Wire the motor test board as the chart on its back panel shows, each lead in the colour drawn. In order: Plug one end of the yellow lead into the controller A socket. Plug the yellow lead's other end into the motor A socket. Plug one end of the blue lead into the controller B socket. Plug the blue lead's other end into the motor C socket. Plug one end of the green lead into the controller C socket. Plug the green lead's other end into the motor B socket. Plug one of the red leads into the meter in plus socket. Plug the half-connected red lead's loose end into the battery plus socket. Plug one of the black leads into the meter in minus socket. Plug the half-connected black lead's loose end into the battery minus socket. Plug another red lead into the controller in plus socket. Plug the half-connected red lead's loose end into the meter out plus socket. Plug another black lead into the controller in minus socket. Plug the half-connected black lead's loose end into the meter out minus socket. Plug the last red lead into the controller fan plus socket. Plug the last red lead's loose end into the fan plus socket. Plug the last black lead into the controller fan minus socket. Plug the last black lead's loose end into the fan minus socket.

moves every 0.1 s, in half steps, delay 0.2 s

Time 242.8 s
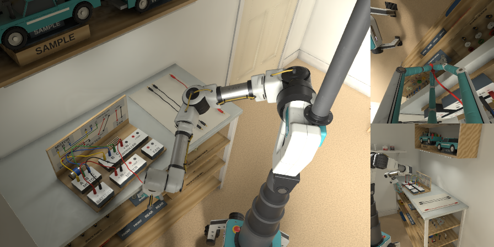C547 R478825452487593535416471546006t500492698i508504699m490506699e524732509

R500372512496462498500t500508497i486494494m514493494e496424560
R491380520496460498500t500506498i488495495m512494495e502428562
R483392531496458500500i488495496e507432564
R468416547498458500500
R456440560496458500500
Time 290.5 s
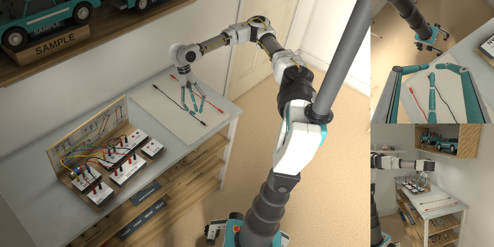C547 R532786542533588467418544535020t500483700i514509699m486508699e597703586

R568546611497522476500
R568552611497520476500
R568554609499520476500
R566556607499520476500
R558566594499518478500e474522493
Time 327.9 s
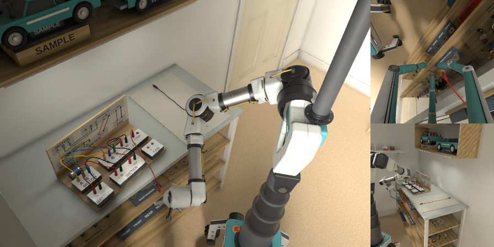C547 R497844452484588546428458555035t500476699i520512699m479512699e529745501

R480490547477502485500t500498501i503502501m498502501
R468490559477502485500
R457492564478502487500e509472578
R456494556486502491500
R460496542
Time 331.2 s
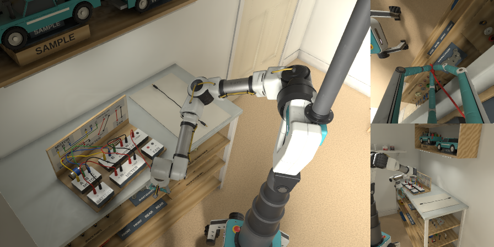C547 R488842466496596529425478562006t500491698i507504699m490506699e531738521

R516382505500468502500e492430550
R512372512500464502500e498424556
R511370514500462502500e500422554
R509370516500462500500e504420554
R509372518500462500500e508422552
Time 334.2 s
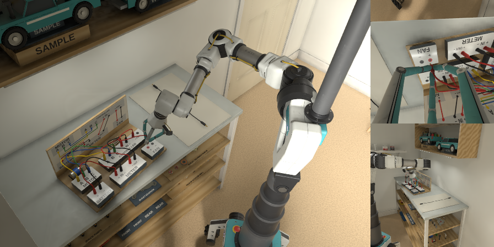C547 R473802505471595510406473481006t500492699i507505699m490506699e552709565

R504510494m516492493
R498508498
R496508502
R498508500
R500508498
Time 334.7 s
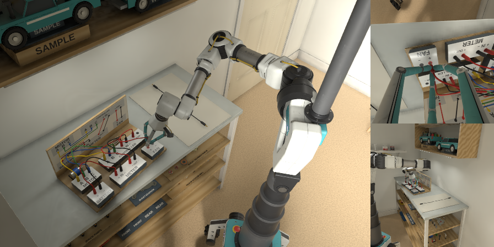C547 R473805504470595509406472481006t500492699i507505699m490506698e552711565

hold
hold
hold
R500498500496500488500t500512495i481491491m519491492
R496498502495500478500t500516493i476488488m524488489
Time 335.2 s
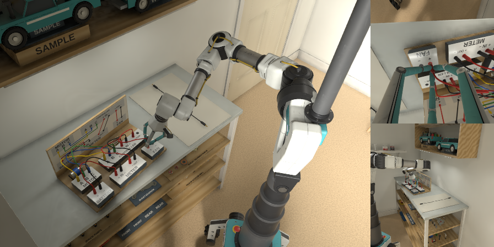C547 R473806504470595509406472481006t500492699i507505699m490506698e552711564

R492496504491500468500t500517493i475487487m525487488
R494498502491500466500i475487488
R494498502491500466500
R496500500491500468500
R498504500493500476500
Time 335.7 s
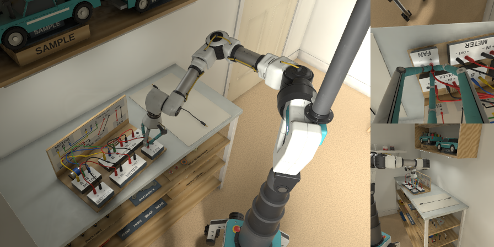C547 R473806504490599503402490482005t500493698i507505698m490506698e547708560

R502510498
R506514498e494502494
R506518498
R506518498
R506522500
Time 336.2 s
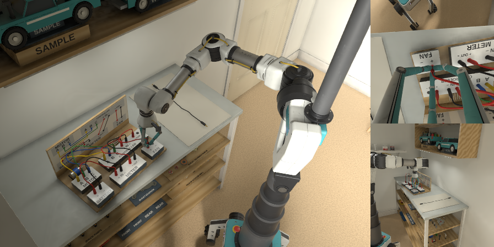C547 R473808504500600500402500482005t500493698i507505698m491506697e544708557

R508524500
R506526500
Ri475488488m524488490
hold
Rt500517493i477486489m523487491
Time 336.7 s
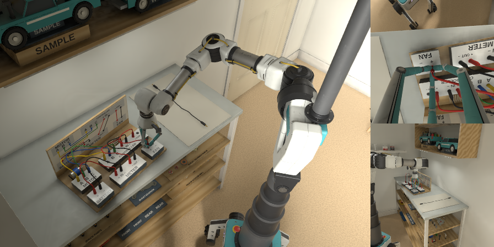C547 R473809504499600500402499482005t500493698i507504698m491506697e543709557

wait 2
R506512500t500509497i488493495m512493496
R504506500t500500501i499500500m501500500
R504496498t500499500i500501500m499500500
R506482498500500500500t500498500i501501500m499500500
R524458493t500498500i501501500m499500500
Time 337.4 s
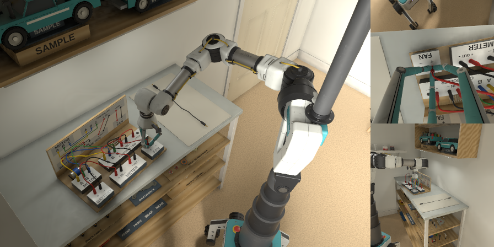C547 R473810504500600500402500482007t500492699i508505698m489507698e543709557

R547438488t500497500i501501500m499500500
R577430481m500500499e536464539
R599432482500504500500t500497500i502501500e546464546
R610434494496508496500t500497501i503501501m499501501e564466557
R614434512492514490500t500496501i504502501e576472561
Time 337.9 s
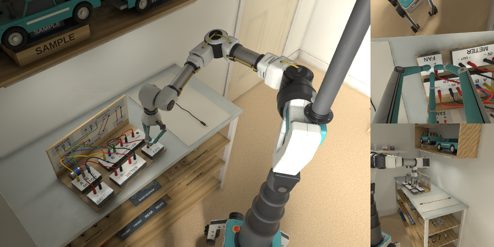C547 R481800503499600500402499482013t500488698i510506699m487508698e549704563

R609434534491520486500e584472561
R604438550489526482500m500500501
R592446560487530477500t500499500
R578456563485534475500i501500500
R560472564487536471500
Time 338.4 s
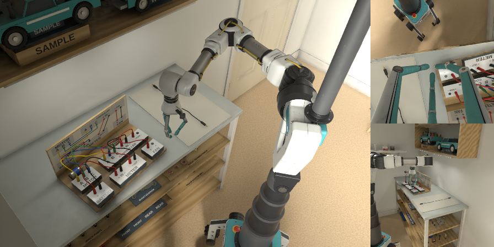C547 R505787508506600493400506495019t500484699i514508699m486508699e568698576

R544486564487536471500
R530496563489536472500
R524502563489534472500e534504513
R523510567489534470500e528502511
R525518569491534470500
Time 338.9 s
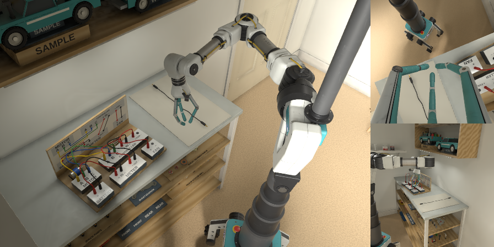C547 R517783522523595478406528521020t500483699i515508700m486508700e580698581

R529530575491534470500
R531538581493534470500
R535548589493532468500
R538558596495532466500
R540568600495530466500
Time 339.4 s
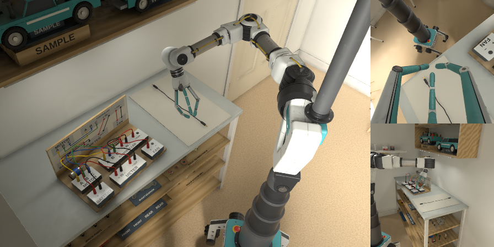C547 R523788536535587465421548539020t500483699i515508700m486508700e584701583

R542576598497528468500e484534493
R539586586497524472500e470536487
R531592567499520478500
R518584541
R511566518502506494500
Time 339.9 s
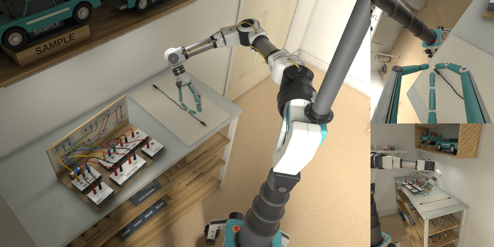C547 R532803556546575453445566551020t500483699i515508700m486508700e581708581

R506538504
R502516498502500500500
hold
hold
hold
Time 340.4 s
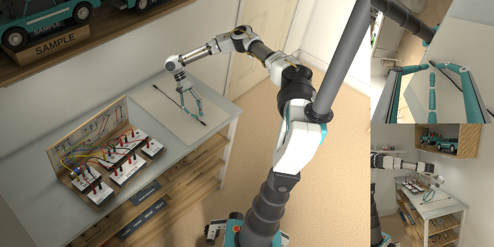C547 R534814560548573451450568553020t500483699i515508700m486508700e577712580

R502496498
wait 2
R512508488500502500500
R521518479500506500500
R529530473500508500500
R529532471
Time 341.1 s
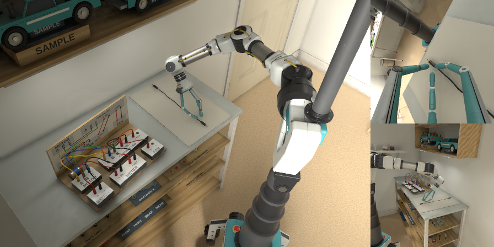C547 R535816558547573450450568553020t500483699i515508700m486508700e579713580

R525530475500504500500
R519522481
R510512488
Rm499501500
hold
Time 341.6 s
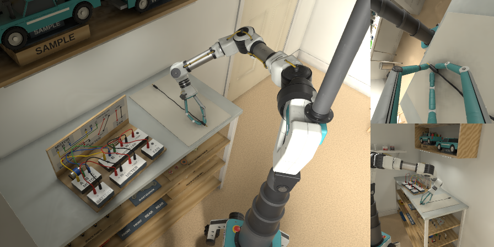C547 R539821554545573449452568555019t500483699i514507699m486507699e581714581

Ri501503501
Rm499503501
Ri501504501m498504501
Rt500506500i482492493m518492493
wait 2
Ri486498495m514498495
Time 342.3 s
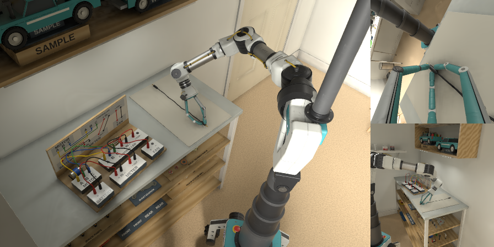C547 R540822554546573449452568555008t500488699i510502697m490502697e581715581

Rt500504500
Rt500505500
hold
Rt500501499
Rt500501498
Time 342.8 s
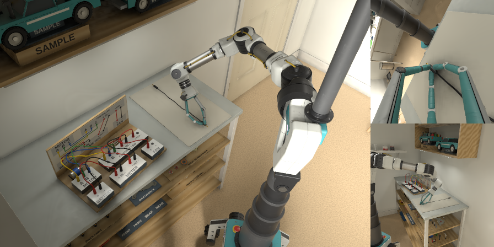C547 R540822554546573449452568555008t500489700i509503697m491503697e581714581

Rt500501497
hold
Rt500502499
Rt500502501
hold
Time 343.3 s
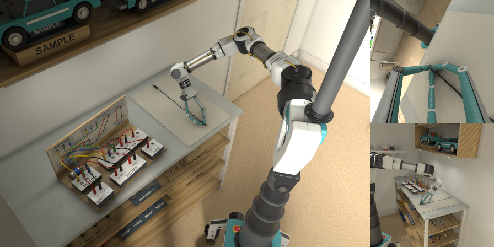C547 R540822554546573449452568555007t500489698i509503697m491503697e581715581

R504496496
R513486486504500504500t500500501
R523478475510500508500t500499501
R538476461517500517500t500499501
R546482450523498523500
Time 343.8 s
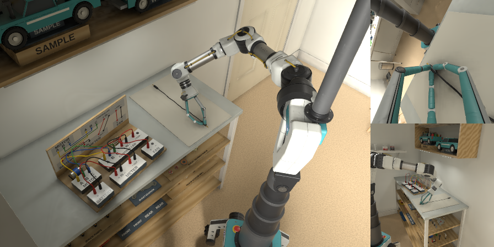C547 R541821553544575450451566556007t500489700i510503697m491503697e585713582

R552488444529498527500
R552492440531498529500
R552494440531498531500
R552496438531498531500
R548504442531498531500
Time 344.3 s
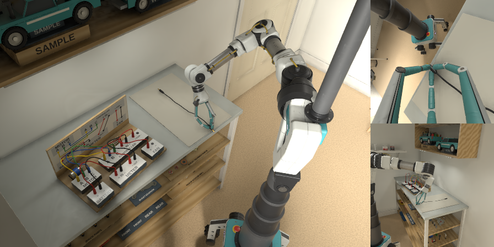C547 R550820543529590469439543567008t500488700i509503697m491503697e606707587

R542512448529498531500
R534530459527498529500
R523546471527498527500
R517560479525500525500
R513564482525498523500e480526497
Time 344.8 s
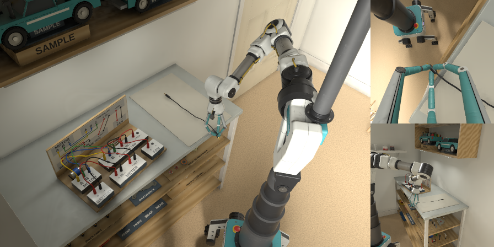C547 R557825535509599490432514572008t500488700i509503697m491503697e616708587

R511558484521498521500e476524497
R509546486515498517500e476522495
R506526492510500510500e492514498
R504512496
hold
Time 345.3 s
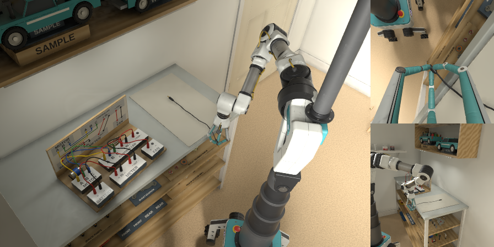C547 R558837533496600504431495572008t500488700i509503697m491503697e611713586

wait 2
R500496498t500501499i490498496m510498496
R500496498502500500500t500501500i496499499m504499499
R498496498506500494500t500499500i501500500m499500500
R496498496513500486500t500498500i501501500m499501500
R492500496517500481500t500497500i501501500m499502500
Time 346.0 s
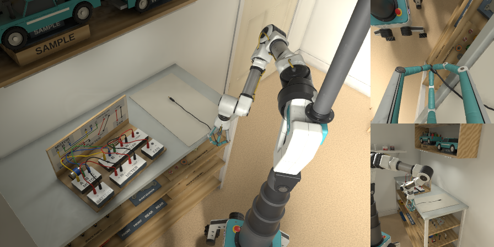C547 R558837533496600505431493572009t500489700i510502697m490503697e610714586

R490500494521500477500t500497500i502502500m498502500
R492498496521500475500t500493500i505504500m495504500
R492498494519500479500t500491499i508507501m492506501
R494498496513502484500t500493500i506506502m494506502
Rt500497500
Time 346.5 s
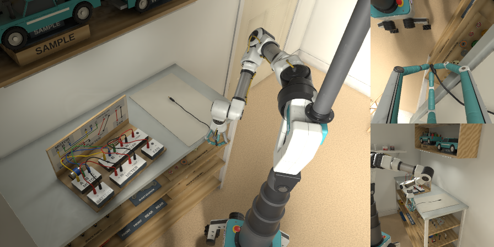C547 R558837533510598518430495572020t500482700i515506697m485506697e594719583

hold
hold
hold
Rt500504500i498499501m502499501
R502498500t500506500i496498501m504498501
Rt500506500i496498500m504498500
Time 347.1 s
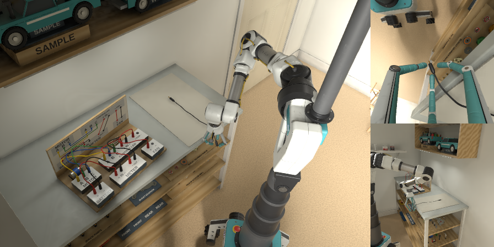C547 R557837534516596521431495572032t500477700i519511699m481511699e590720582

Rt500506500i494497500m505497500
Rt500506500i495497500m505497500
R502498498t500506500i495497500m505497500
Rt500506500i495497500m505497500
Rt500506500i495497500m505497500
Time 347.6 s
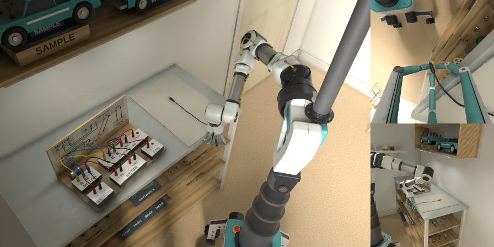C547 R557837534516596521431495572013t500488700i512506700m488507700e591720582

Rt500501499i499500499m505497499
Rt500505498i493496497m506496497
Rt500510495i486492493m512493494
Ri486492494m511494495
hold
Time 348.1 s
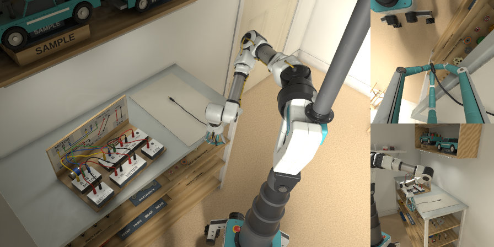C547 R558837534516596521431495572008t500491700i511506700m491505700e591720582

hold
Rt500508498
hold
hold
hold
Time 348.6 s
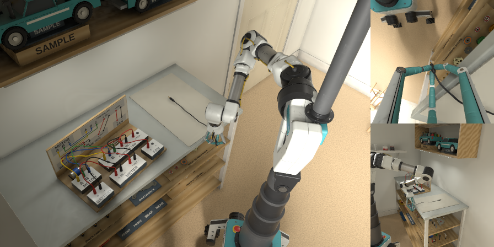C547 R558837534516596521431495572007t500492699i510506700m492504699e591720582

hold
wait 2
Ri487491495m511496496
hold
hold
R506478492
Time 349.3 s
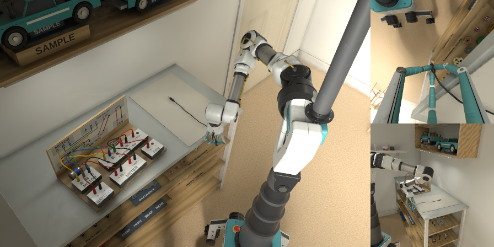C547 R558837534516596521431495572007t500492699i511505700m492505699e591720582

R510456488
R508426488498500492500
R500404496497502484500i485492494m510494496
R484390511493498482500e516444513
R471384527489490486500e533440515
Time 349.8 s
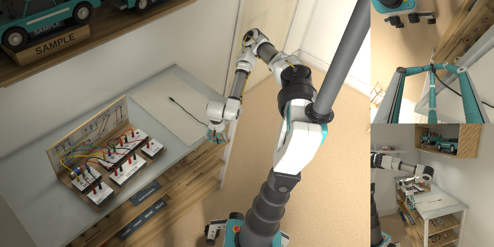C547 R559827533519596520431498572007t500492699i511505700m492505699e593716584

R460384542484482495500t500510496i484491493m512494495e559438518
R456384552482478503500
R452386556484474511500
R450386556487472516500
R450386556491472520500
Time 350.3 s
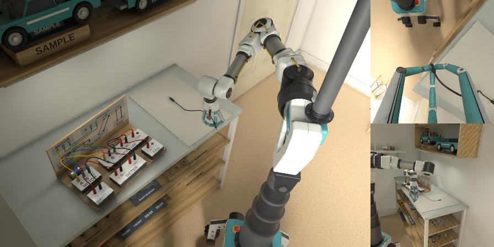C547 R551803541520597512423508563006t500492699i510505700m492505699e604704587

R450386556495472520500
R448388556493472518500
R448388556494472512500
R444386552492472508500
R444384546490472506500
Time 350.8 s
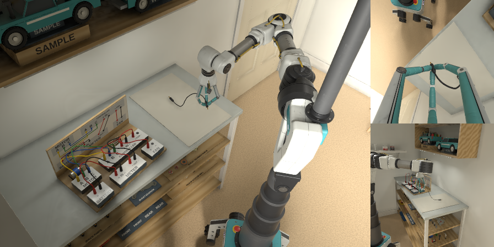C547 R538780553504600508411500545006t500492699i510505700m492505699e617699587

R441380528492468506500t501509497i483491493
R442380510494464506500
R441380482500462508500e452466496
R442386460502460508500
R444392436506458510500
